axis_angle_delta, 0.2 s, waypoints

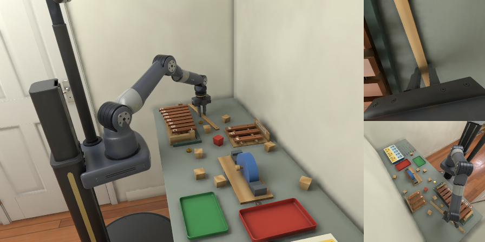R 612 310 16, 0 0 -100, 100 -1 0, 21. Base. Camera -17 -1040 737, 30 84 -45, 92 -38 -9

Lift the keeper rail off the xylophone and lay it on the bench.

position: 0.0 0.0 -0.2; gripper: 3.6
base: 0.0 0.0 0.0
